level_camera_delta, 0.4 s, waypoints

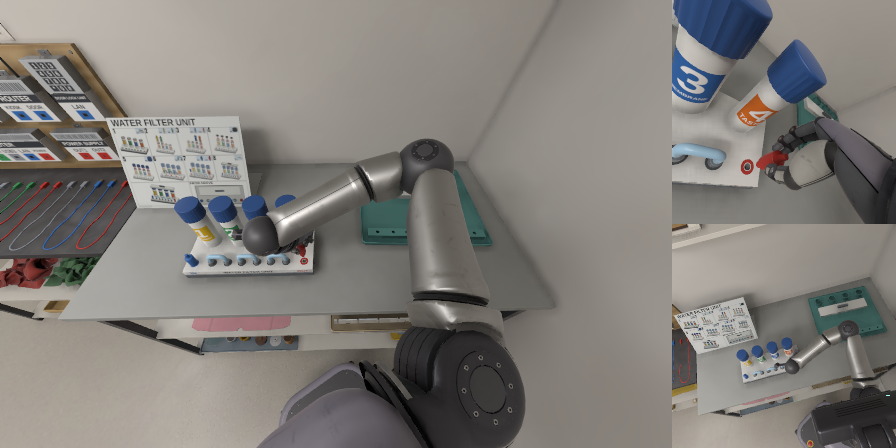R -93 499 319, 0 100 0, 48 0 88, 15, tips 12 24 104, 19 51 105, 5 53 105, -8 36 47. Base. Head -31 52. Camera 614, 0 78 62, 100 0 0

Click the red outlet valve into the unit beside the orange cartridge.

R500506501500500500486t501511497i499495499m500494498r500499501 B500500500 E499500
